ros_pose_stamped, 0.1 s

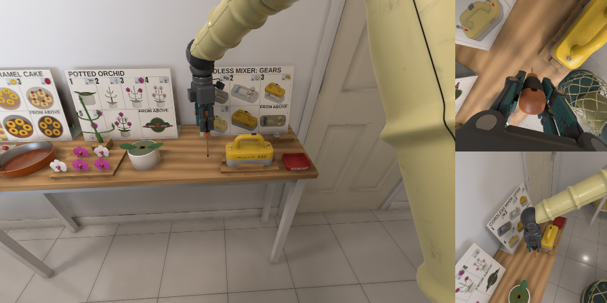R 743 193 160, 0 3 -100, -84 -54 -1, 32. Camera 134 14 515, 78 12 -61, 16 -99 0
pose: {position: {x: 0.7427, y: 0.1933, z: 0.1596}, orientation: {x: -0.878, y: 0.479, z: 0.007, w: 0.011}}
gripper: {position: 0.0319}

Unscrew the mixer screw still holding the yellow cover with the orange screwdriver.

pose: {position: {x: 0.7429, y: 0.1932, z: 0.1534}, orientation: {x: -0.878, y: 0.479, z: 0.001, w: 0.008}}
gripper: {position: 0.0222}
